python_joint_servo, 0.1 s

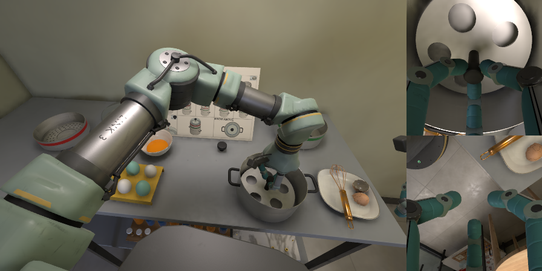R joints 134 70 -121 127 -108 111 -97, 350 -348 218, 0 0 -100, 41 -91 0, 36, tips 0 -26 146, 22 13 147, -22 13 147. L joints 100 -5 -108 85 -103 85 125, 447 -111 86, 0 0 -100, 45 89 0, 17, tips 0 16 146, 15 -8 146, -15 -9 146. Torso joints 377. Base. Head 14 44. Camera 105 17 566, 70 17 -70, 24 -97 0
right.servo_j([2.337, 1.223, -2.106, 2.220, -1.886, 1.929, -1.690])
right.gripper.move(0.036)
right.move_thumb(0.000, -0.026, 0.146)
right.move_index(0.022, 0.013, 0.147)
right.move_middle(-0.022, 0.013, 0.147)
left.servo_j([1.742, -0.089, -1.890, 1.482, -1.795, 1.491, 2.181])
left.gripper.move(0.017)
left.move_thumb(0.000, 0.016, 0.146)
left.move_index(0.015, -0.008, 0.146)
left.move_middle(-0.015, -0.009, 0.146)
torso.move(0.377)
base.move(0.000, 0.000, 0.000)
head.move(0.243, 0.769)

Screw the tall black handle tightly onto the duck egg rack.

right.servo_j([2.336, 1.221, -2.107, 2.215, -1.886, 1.928, -1.693])
right.gripper.move(0.035)
right.move_thumb(0.000, -0.025, 0.146)
right.move_index(0.022, 0.013, 0.146)
right.move_middle(-0.022, 0.013, 0.146)
left.servo_j([1.727, -0.094, -1.898, 1.472, -1.801, 1.483, 2.181])
left.gripper.move(0.002)
left.move_thumb(0.000, -0.004, 0.134)
left.move_index(-0.011, 0.006, 0.128)
left.move_middle(0.012, 0.007, 0.127)
